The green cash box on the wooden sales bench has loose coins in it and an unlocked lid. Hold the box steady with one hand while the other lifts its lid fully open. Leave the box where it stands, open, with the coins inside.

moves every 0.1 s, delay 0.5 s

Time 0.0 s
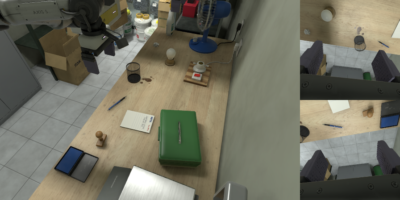C549 R460596370500600500464500407094e379559380 L532588464500600500464500407094e530554545

hold
B500496500
B500485500
B500471500
B500458500
B500448500
B500442500
B500441500
B500443500
B500450500
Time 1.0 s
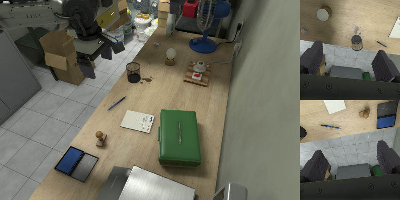C549 R457596362500600500464500407094e377559374 L529588456500600500464500407094e527554539

B500460500
B500473500
B500487500
hold
hold
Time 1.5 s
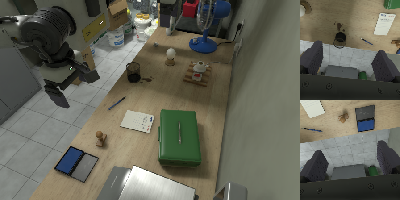C549 R446596333500600500464500407094e366559346 L518588427500600500464500407094e516554510

hold
hold
hold
hold
hold
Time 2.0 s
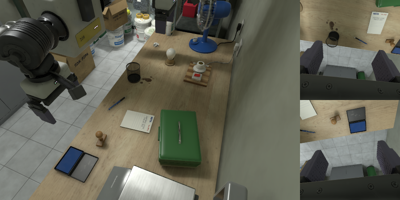C549 R442595323500600500464500407094e361559333 L514588417500600500464500407094e512554498

R500501499
R498504497
R497508495501502499500
R496514493502503498500e494520494
R495520490502503498500e494530491
R497526490502502498500e495536490
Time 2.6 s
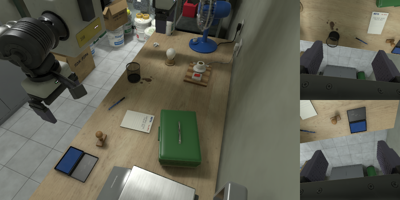C549 R442596324500600500464500407094e362559334 L514588418500600500464500407094e512554498

R500531492502502497500e498540490
R505535495503501497500e504546489
R512537499503500498500e510548489
R520538504502499498500
R528536510501497497500e524549491
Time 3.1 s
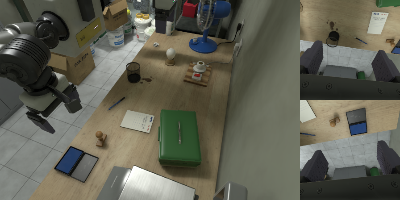C549 R440603320503600503461504408094e359568331 L514588418500600500464500407094e512554498

R535533515501495497500e532546493
R541528521500493497500e539539495
R544521525498492497500e545536498
R544515528496492497500e545527500
R543510529496492497500e545520502
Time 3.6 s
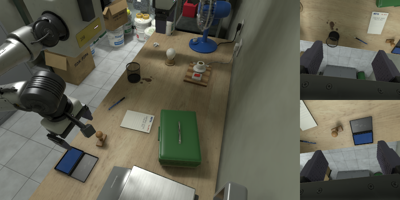C549 R445621319507599507461509409094e363592326 L514588418500600500464500407094e512554498

R540504529495492497500e542514503
R535500527495493497500e537509504
R528499523496494497500e532506505
R521498518496496498500e524503504
R514498513497497499500
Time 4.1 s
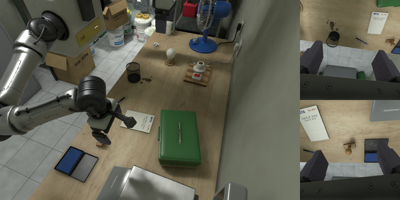C549 R467634330512599506473509404094e384613323 L514588418500600500464500407094e512554498

R507498506499498499500
R502500502
R500500500
hold
hold
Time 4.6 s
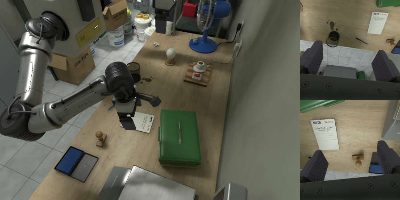C549 R486635344516599498486501401094e404618325 L514588418500600500464500407094e512554498

R501504501500500500494 L498512495500499499500
R503509502 L495525489499497497500
R505514503500499499500 L492538484499496495500
R507517503 L491545482499495494500
R508518504500499499500 L490548480499494494500e500515482
R508519504 L490548480498494495500e498514480
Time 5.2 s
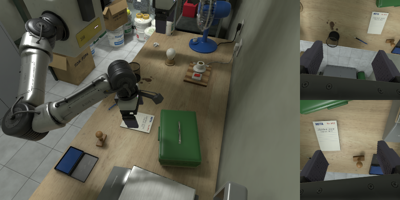C549 R487635345517599498487501401094e406618326 L514588418500600500464500407094e512554498

R508520504499499499500 L490548480498495495500
R508519504 L491548480499495494500
R508519504500499499500 L491548480499495494500
R508519504 L491548480498495494500
R507519504500499499500 L490548481498495494500e491520474
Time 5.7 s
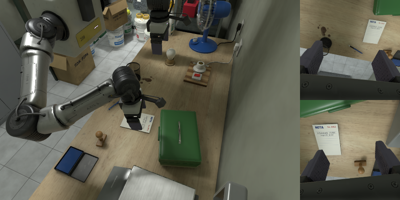C549 R490642347518598499488501401088e407622327 L510608409509600499472502404094e513561491

R507519504500498499500 L490547481499494494500e488521472
R507517503 L491546480499494494500e487525473
R506513503500499499500 L491544481498495495500e486525474
R504509503 L493534486499497496500
R502506502 L495522491499498497500
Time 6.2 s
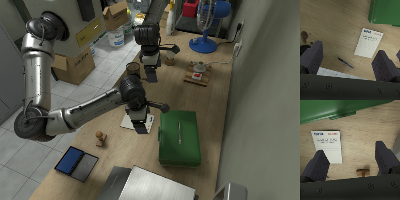C549 R495653349519598498490500401088e409627329 L505635398520598498482501402094e510573478

R502503500 L498511496
R501501500 L500503499
hold
hold
R502506499 L501502499500500499500
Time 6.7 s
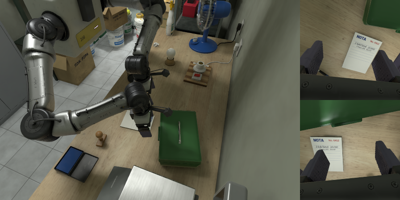C549 R498661351521598499492500400088e411631331 L500659389529596498491501400094e503585464

R506513499 L503506497500500498500
R510521500 L507513496500500497500e498513496
R512526500 L510518496500500496500e500523498
R512525500 L511520496500500496500
R509521499499500500494e504505504 L511519495500500497500e498522497
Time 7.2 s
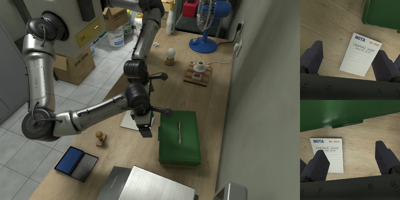C549 R499662351521598499492500400088e411631331 L499662388530595497492500400094e502587463

R506514499e504504503 L510516495500500497500e498523499
R504507499500500500470 L508514496e499522501
R502504500 L507511497499500498500e499515501
R501501500 L507509498
L506506498
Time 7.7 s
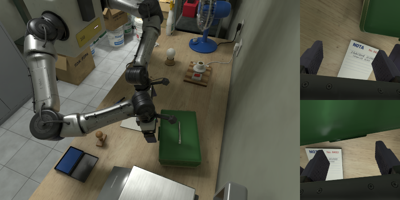C549 R503672350521598499492501400088e415636334 L503668386535594497492500400094e501595461

L505504498
L504503499
L505503500
L505505501
L505506501
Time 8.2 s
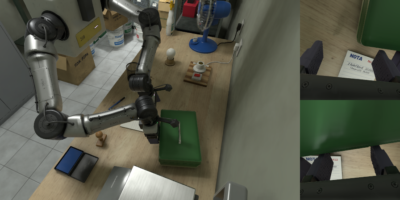C549 R506677350520598499492500400072e416637335 L508676384539592497493500400094e500605460

L505506501
L504505501
L504506501
hold
hold
